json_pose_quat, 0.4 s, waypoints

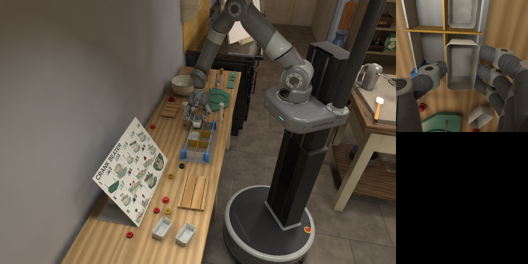R 397 -355 115, 3 -2 -100, 87 -49 3, 44, tips 0 -35 176, 30 33 178, 0 33 178, -30 33 178. Base. Camera 847 910 1036, -27 -75 -61, -94 33 1
{"arm": {"position": [0.397, -0.355, 0.115], "rotation": [0.015, 0.864, 0.504, 0.008], "gripper": 0.044, "thumb": [0.000, -0.035, 0.176], "index": [0.030, 0.033, 0.178], "middle": [0.000, 0.033, 0.178], "ring": [-0.030, 0.033, 0.178]}, "base": [0.000, 0.000, 0.000]}

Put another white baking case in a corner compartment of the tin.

{"arm": {"position": [0.397, -0.355, 0.110], "rotation": [0.013, 0.864, 0.504, 0.007], "gripper": 0.029, "thumb": [0.000, -0.026, 0.174], "index": [0.030, 0.028, 0.177], "middle": [0.000, 0.028, 0.177], "ring": [-0.030, 0.028, 0.177]}}
